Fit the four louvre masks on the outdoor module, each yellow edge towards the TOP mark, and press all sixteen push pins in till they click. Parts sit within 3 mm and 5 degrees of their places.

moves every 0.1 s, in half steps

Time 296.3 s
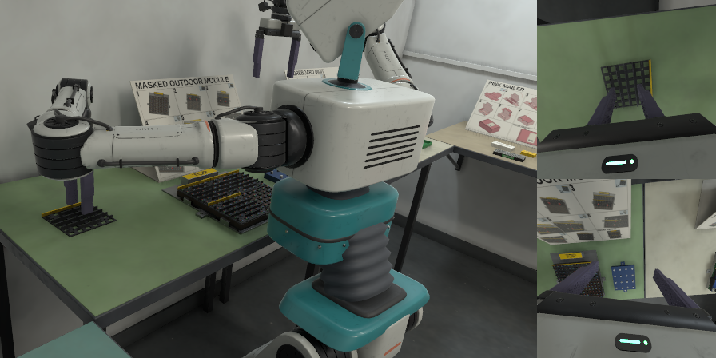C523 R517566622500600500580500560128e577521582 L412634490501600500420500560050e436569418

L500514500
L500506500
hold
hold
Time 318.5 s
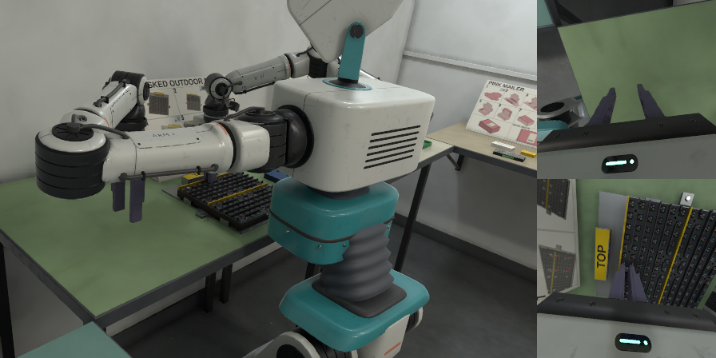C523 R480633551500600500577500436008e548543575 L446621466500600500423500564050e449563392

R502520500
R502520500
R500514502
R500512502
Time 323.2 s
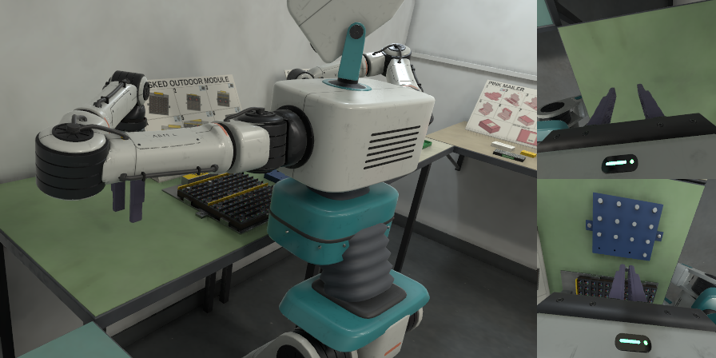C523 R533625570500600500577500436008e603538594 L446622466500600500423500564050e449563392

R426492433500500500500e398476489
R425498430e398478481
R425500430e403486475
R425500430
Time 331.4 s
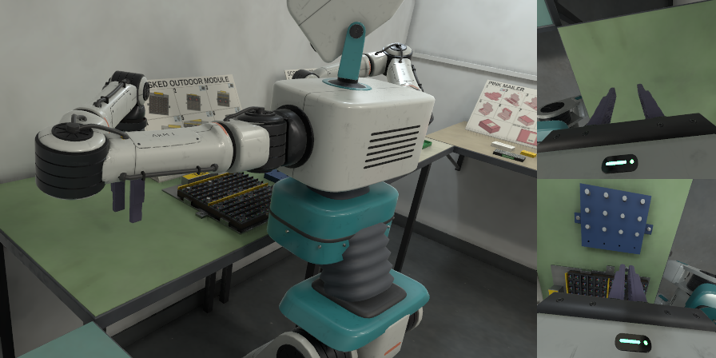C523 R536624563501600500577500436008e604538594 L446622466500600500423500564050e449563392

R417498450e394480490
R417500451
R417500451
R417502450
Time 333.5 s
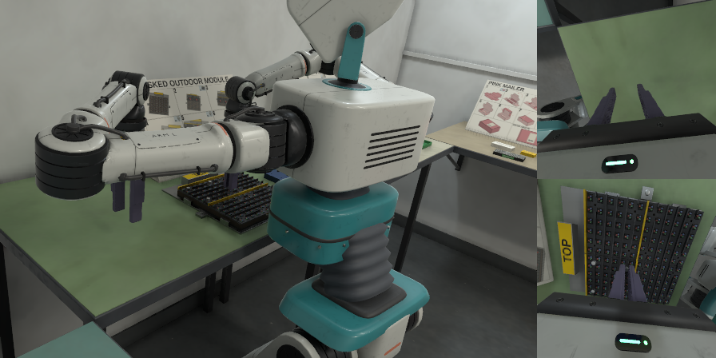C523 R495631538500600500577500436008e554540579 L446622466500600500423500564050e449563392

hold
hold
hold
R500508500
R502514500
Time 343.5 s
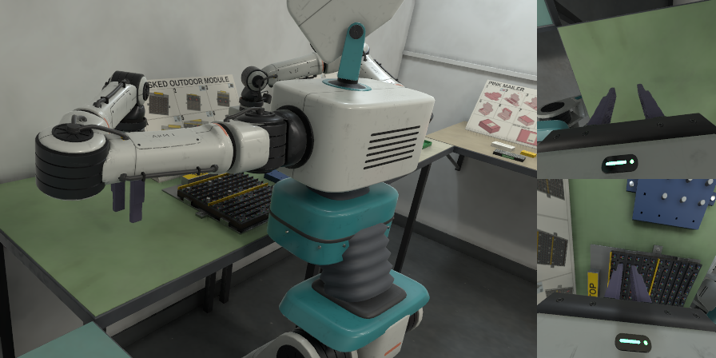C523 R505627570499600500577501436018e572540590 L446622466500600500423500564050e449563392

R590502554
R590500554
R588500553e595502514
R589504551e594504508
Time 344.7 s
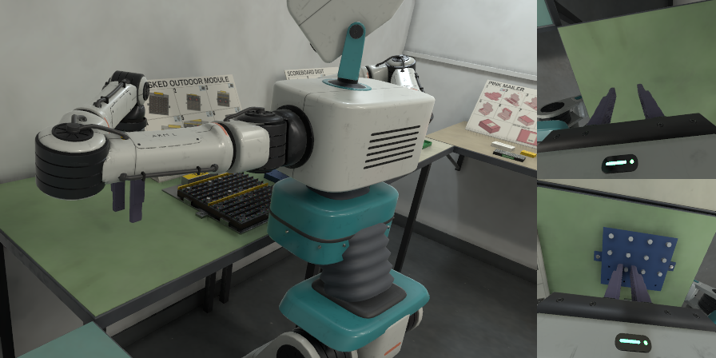C523 R538636590500600500577500436018e610546596 L446622466500600500423500564050e449563392

hold
hold
R500500500500500500482
hold
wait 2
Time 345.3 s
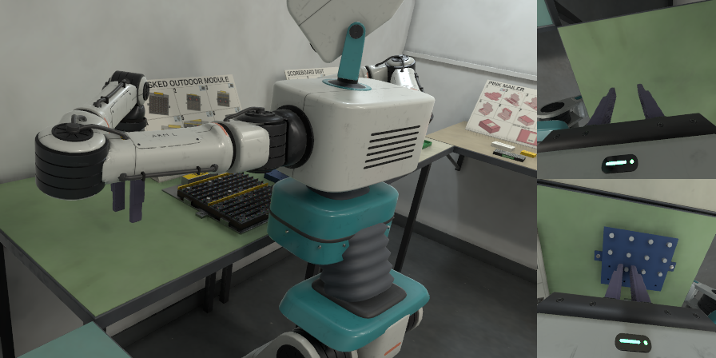C523 R538636590500600500577500436009e610546596 L446622466500600500423500564050e449563392

hold
hold
R500496500
R500478500
R494458499
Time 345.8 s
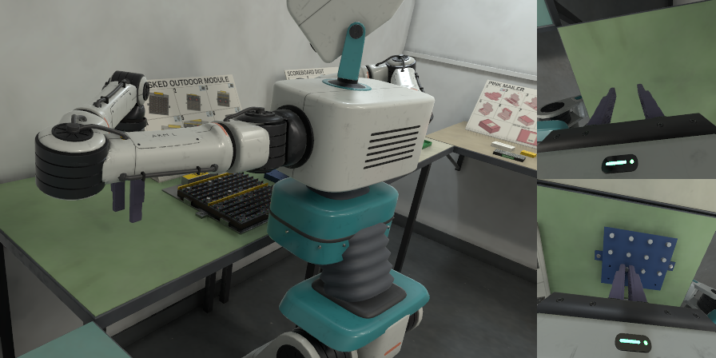C523 R538634590500600500577500436008e610546596 L446622466500600500423500564050e449563392

R469452489e476470496
R441456476
R420472468
R411490465
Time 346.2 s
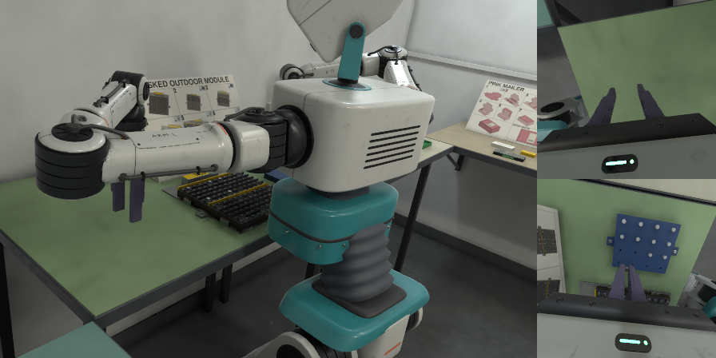C523 R527625585501600500577500436008e599540595 L446622466500600500423500564050e449563392

R409498464
R411500465
R417504466e416496480
R424508471
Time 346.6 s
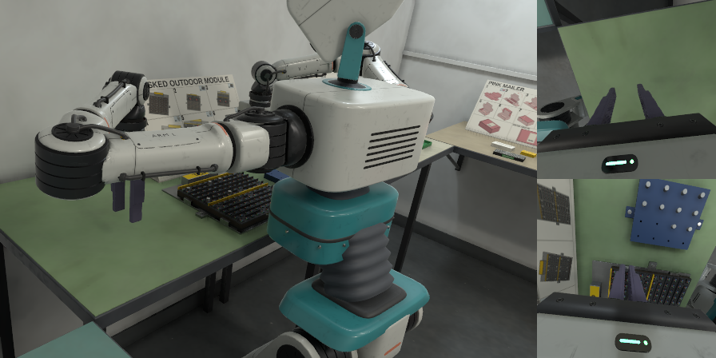C523 R507625577501600500577499436008e578539592 L446622466500600500423500564050e449563392

R446512481
R471514489
R489514496
R498512500
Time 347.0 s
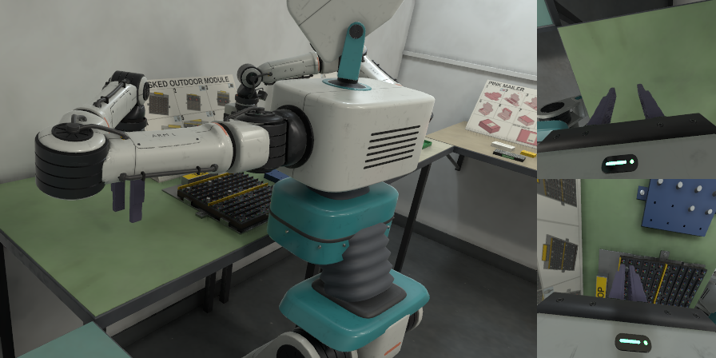C523 R499627574500600500577500436008e570541589 L446622466500600500423500564050e449563392

hold
hold
R500500500
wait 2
R500504500
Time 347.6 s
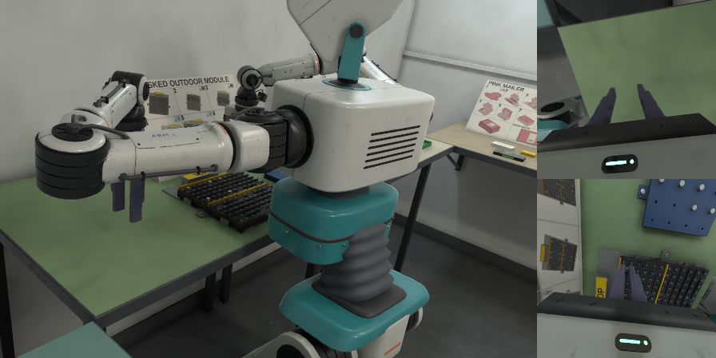C523 R499628574500600500577500436008e570541590 L446622466500600500423500564050e449563392

R500508500
R500510500
R500510500
R500510500
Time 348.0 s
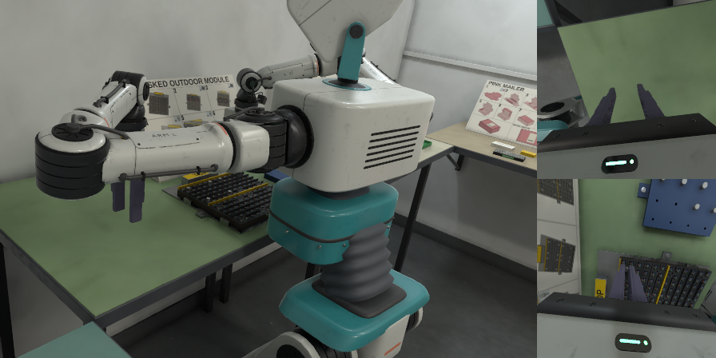C523 R499630574500600500577500436008e570542590 L446622466500600500423500564050e449563392

R500510500
hold
hold
R500502500
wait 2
R500508500
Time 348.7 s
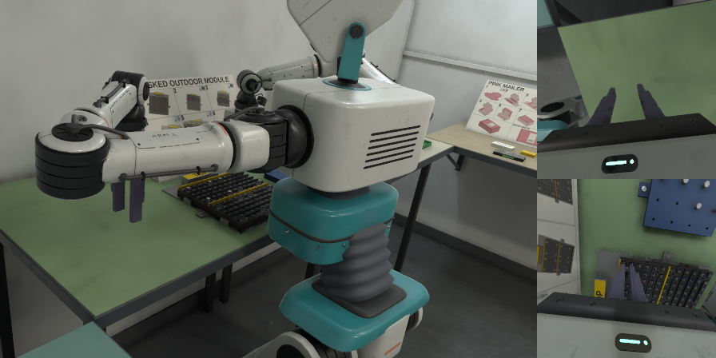C523 R499631574500600500577500436008e570543590 L446622466500600500423500564050e449563392

R500514500
R500516500
R500518500
R500520500
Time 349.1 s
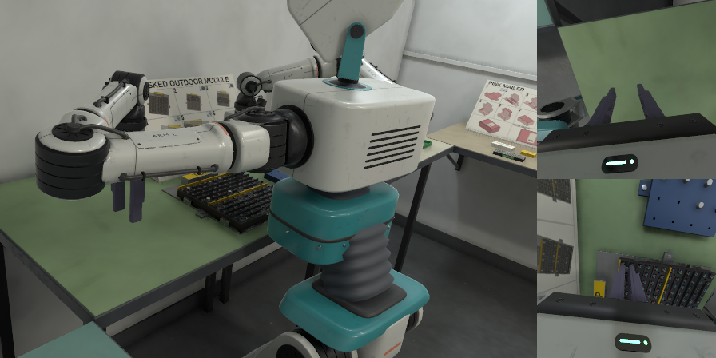C523 R499633574500600500577500436008e569544590 L446621466500600500423500564050e449563392

R500520500
hold
hold
R502506500
R502500500500500500510
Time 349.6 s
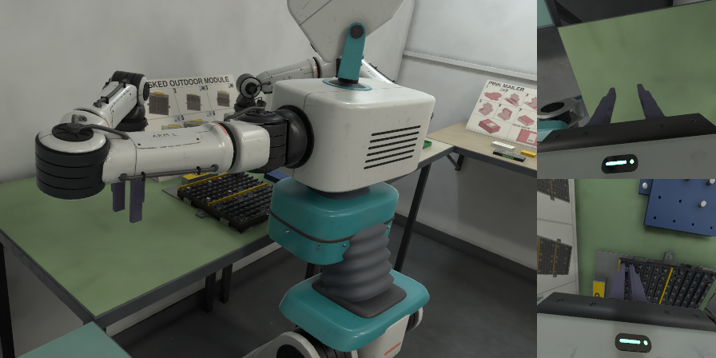C523 R499634574500600500577500436008e569544590 L446622466500600500423500564050e449563391

R502500500500500500504
hold
hold
hold
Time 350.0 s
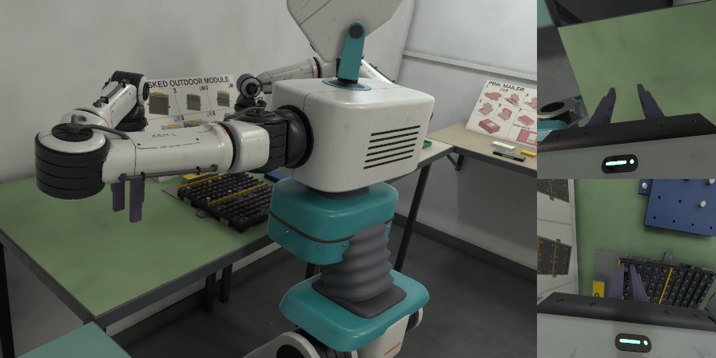C523 R499634574500600500577500436012e569544590 L446622466500600500423500564050e449563391

hold
hold
hold
R510480502
R525464506500500500506
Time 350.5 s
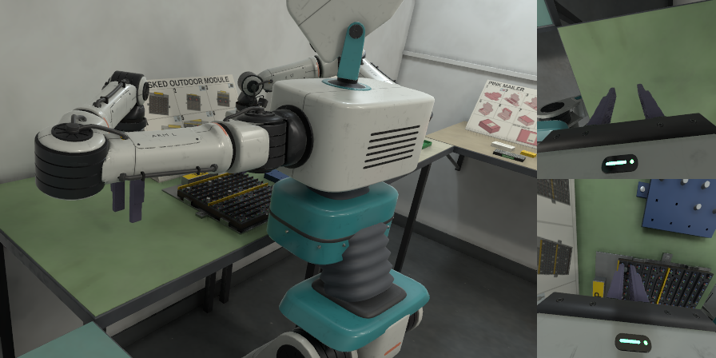C523 R501631574500600500577500436012e571543590 L446622466500600500423500564050e449563392

R557468512
R586484517
R600494519e596488518
R600498519e599494513
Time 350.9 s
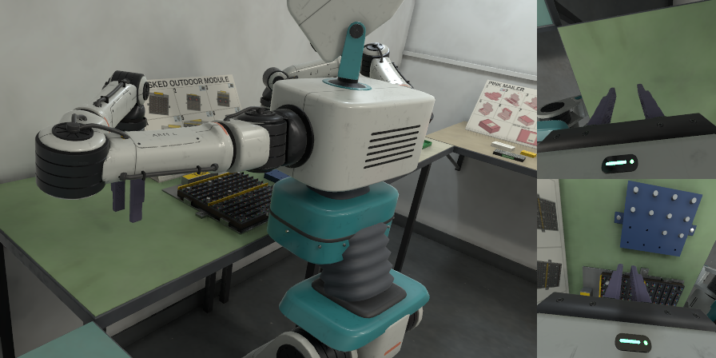C523 R520628578499600500577501436018e588540594 L446621466500600500423500564050e449563391

R600500519e600502507
R600504519e601510501
R594512518e596520498
R582522516e584522494
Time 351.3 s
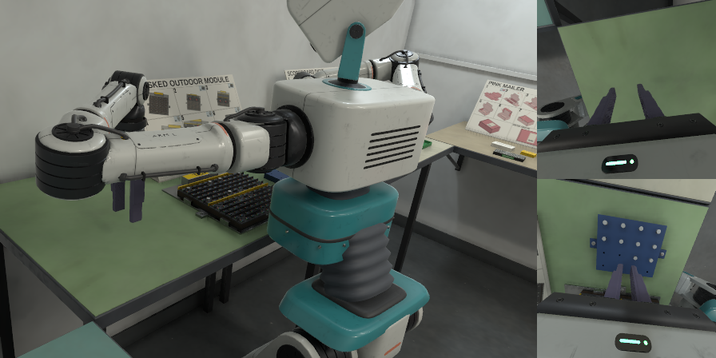C523 R541629582499600500577501436018e611542595 L446621466500600500423500564050e449563391

R553530511
R521530506
R506524501
R502516500
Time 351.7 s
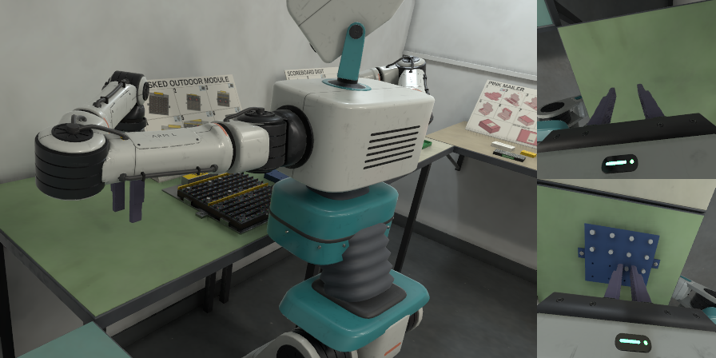C523 R546635583500600500577500436018e617546594 L446622466500600500423500564050e449563391

hold
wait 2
R500500500500502500482
hold
hold
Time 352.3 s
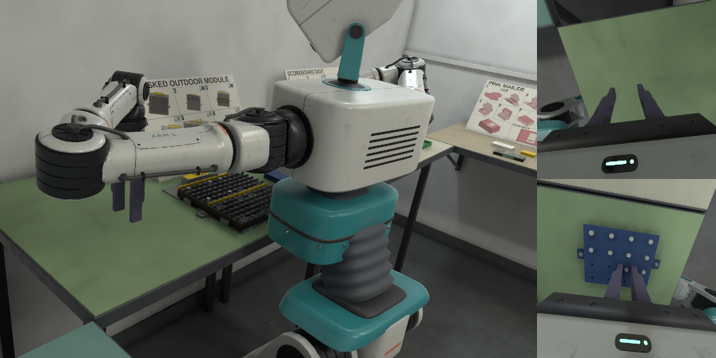C523 R546636583500600500577500436017e617546595 L446622466500600500423500564050e449563392

hold
hold
hold
R500488500
R498464498
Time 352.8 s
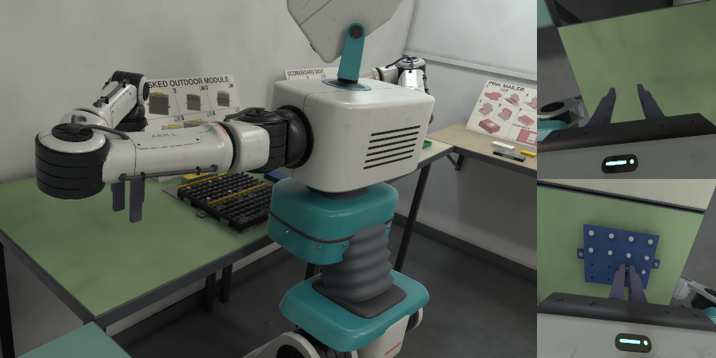C523 R546635583500600500577500436008e617546594 L446622466500600500423500564050e449563392

R482450485
R457452464
R436466447e420462503
R424484436e403466500
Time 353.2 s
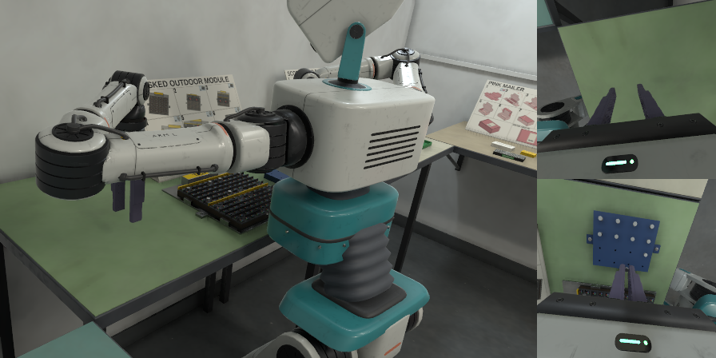C523 R538625576500600500577500436008e608539594 L446622466500600500423500564050e449563392

R420496434e397476495
R420500434e398484489
R420500434e401488483
R420500432e401492475
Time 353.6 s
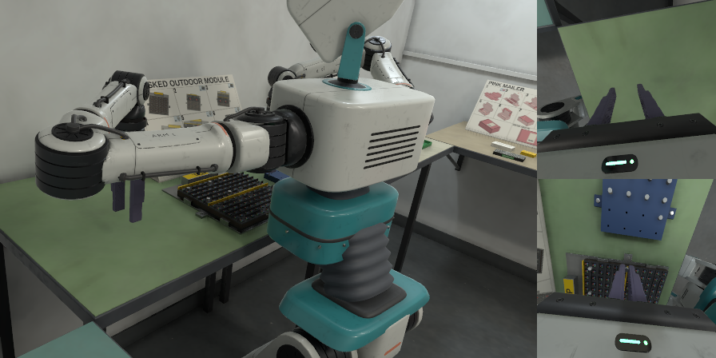C523 R520624561501600500577500436008e584535592 L446621466500600500423500564050e449563392

R424502434
R427504439
R441508452
R461514469
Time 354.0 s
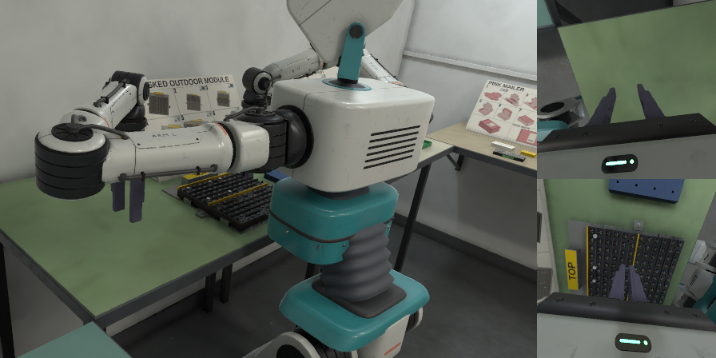C523 R504625548501600500577500436008e565535585 L446622466500600500423500564050e449563392

R478516484
R493514495
R500510500
hold
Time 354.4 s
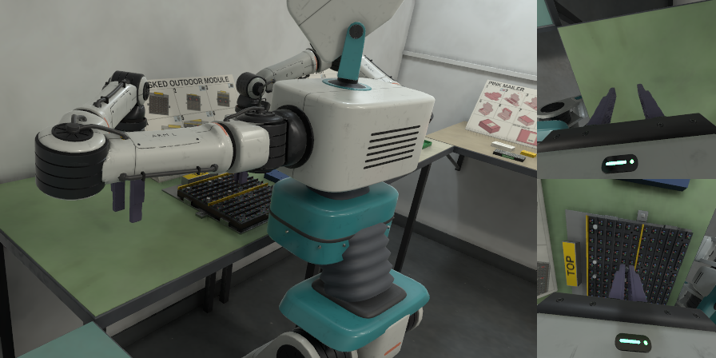C523 R502628546500600500577500436008e562537584 L446622466500600500423500564050e449563392

hold
hold
R500502500
R500506500
R500510500
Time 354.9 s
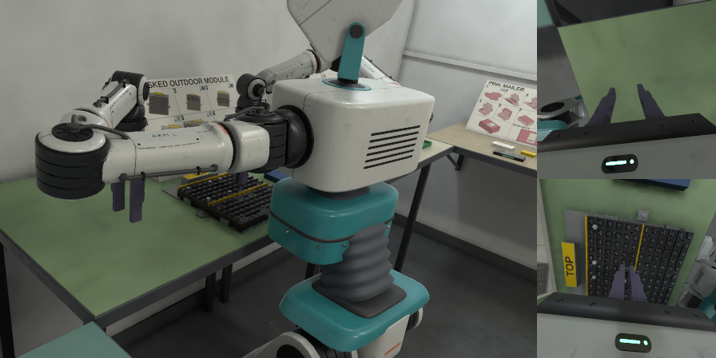C523 R502629546500600500577500436008e562537584 L446622466500600500423500564050e449563392

R500510500
R500510500
R500510500
hold
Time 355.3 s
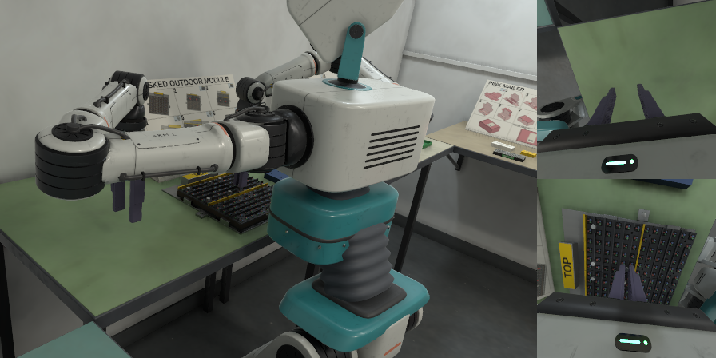C523 R502631546500600500577500436008e561538584 L446622466500600500423500564050e449563392

hold
hold
R502508500
R502512500
R500516500
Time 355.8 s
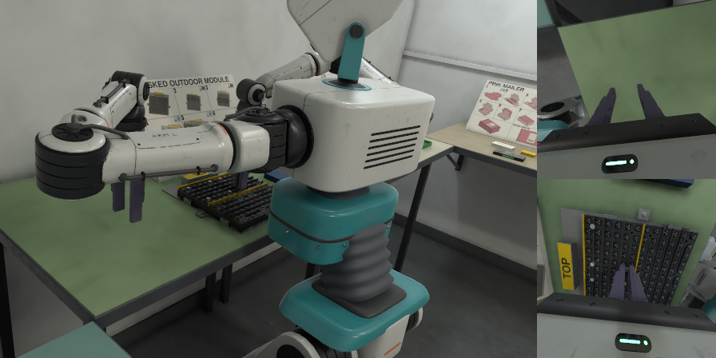C523 R502633546500600500577500436008e561539584 L446622466500600500423500564050e449563391

R500518500
R500518500
R500518502
R500512500
hold
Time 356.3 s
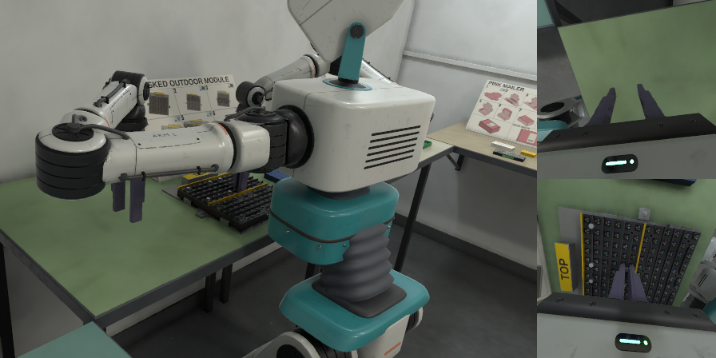C523 R502634546500600500577500436008e561540584 L446621466500600500423500564050e449563392

R502506500
R502500500500500500510
R502498500500500500504
hold
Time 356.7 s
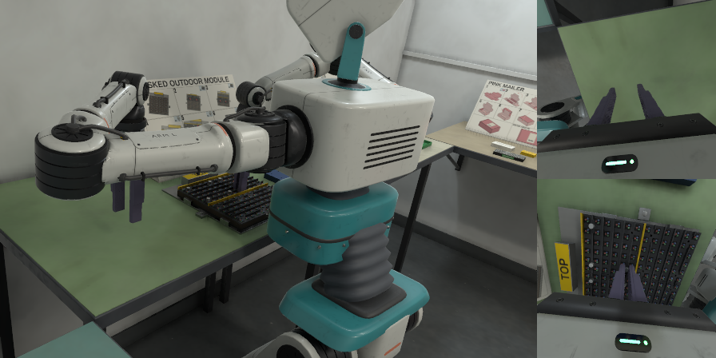C523 R502634546500600500577500436010e561540584 L446622466500600500423500564050e449563391

hold
hold
hold
hold
hold
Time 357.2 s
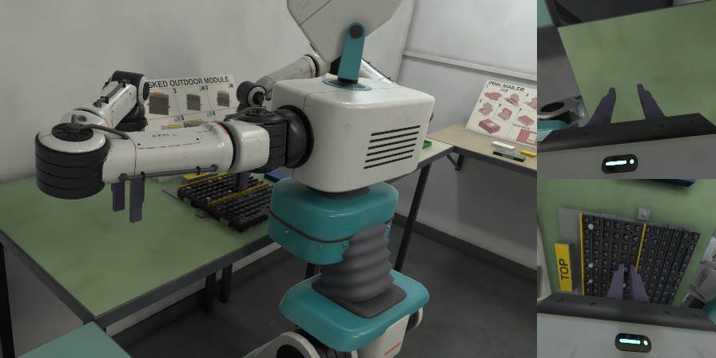C523 R502634546500600500577500436012e561540584 L446622466500600500423500564050e449563392

R509482506
R524466514500500500506e531474507
R552468531
R576482545
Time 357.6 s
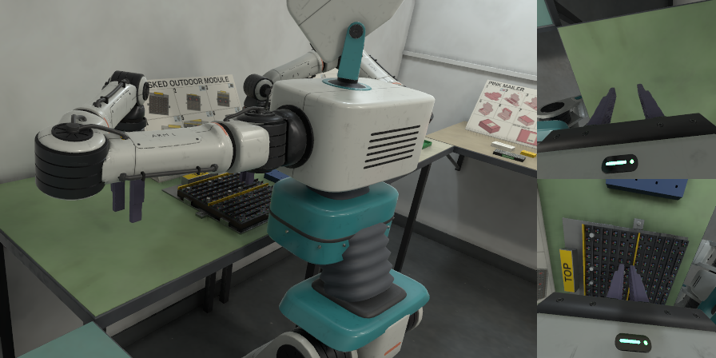C523 R508629550499600500577501436012e569536587 L446622466500600500423500564050e449563392

R587492551
R590498554
R590500554e606504520
R590502554e607508512
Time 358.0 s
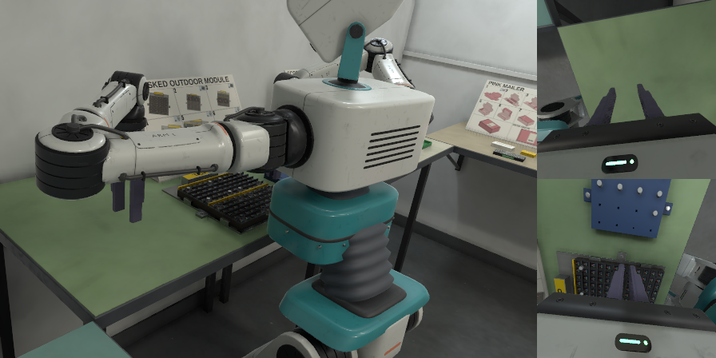C523 R528628561499600500577501436012e592536593 L446622466500600500423500564050e449563391

R588500553e609512504
R588502553
R585512551
R574522543
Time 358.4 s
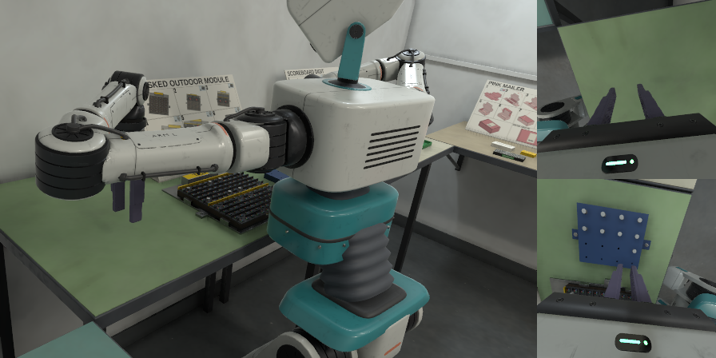C523 R547629573499600500577501436018e618542593 L446622466500600500423500564050e449563391

R548530528e552542495
R522530514e518532501
R507524505
R500514502
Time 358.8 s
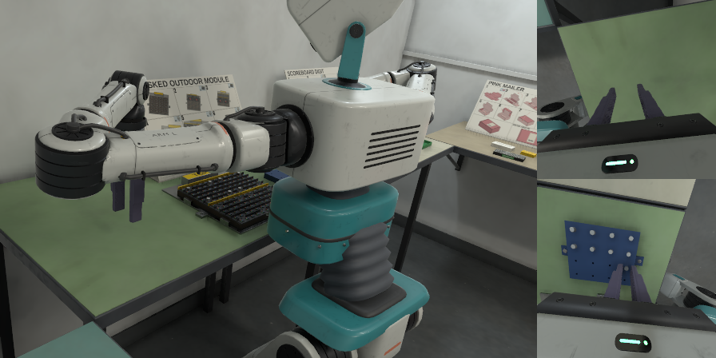C523 R554635577499600500577500436018e625549593 L446621466500600500423500564050e449563391

R500508500
hold
R500500500
hold
R500500500500500500482
hold
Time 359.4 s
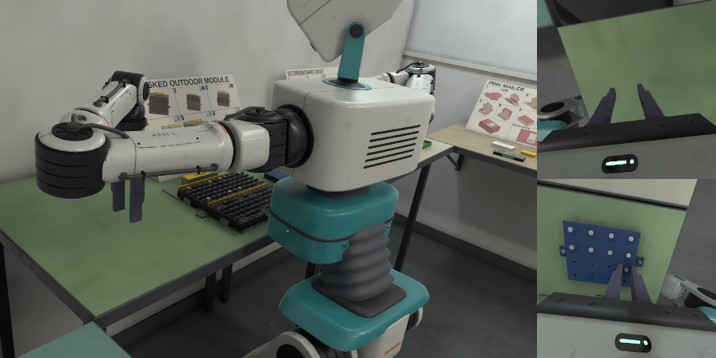C523 R554636577500600500577500436018e625549593 L446622466500600500423500564050e449563391

hold
hold
hold
hold
R500496500
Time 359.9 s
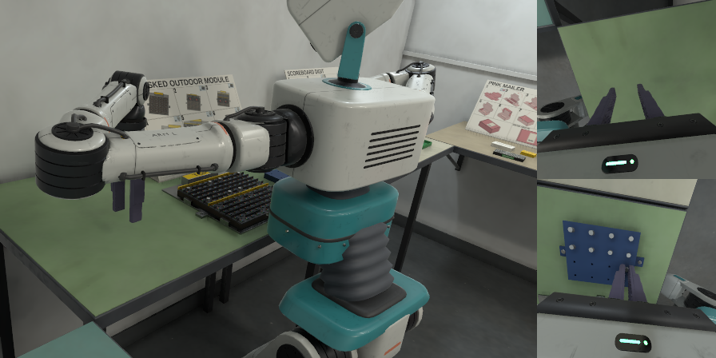C523 R554636577500600500577500436008e625549593 L446622466500600500423500564050e449563391

R500478500
R494458499
R467452488
R439456476
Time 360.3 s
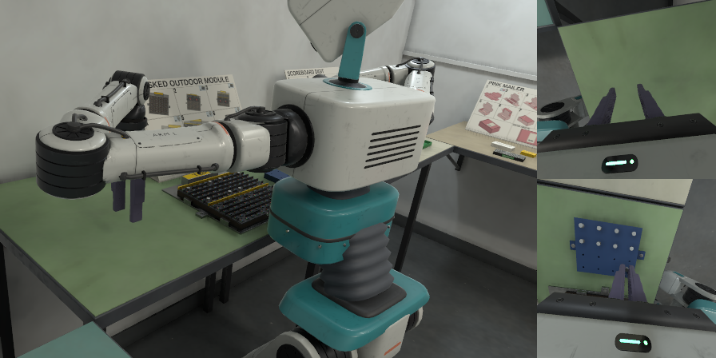C523 R549627575500600500577500436008e623546593 L446621466500600500423500564050e449563392

R420472468
R413490465e393466506
R409498464
R409500464
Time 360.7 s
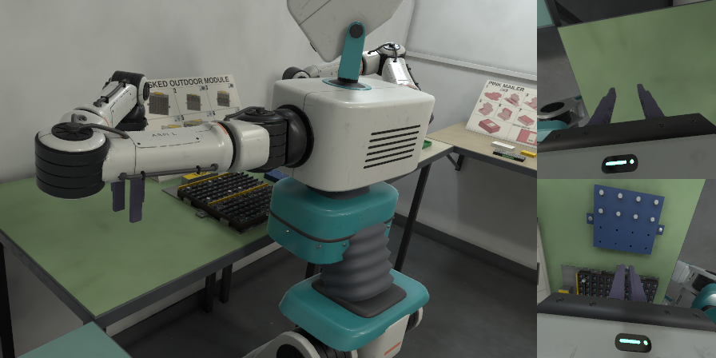C523 R529624567501600500577500436008e599538595 L446622466500600500423500564050e449563392

R415504465
R426508471
R449512479
R469516489
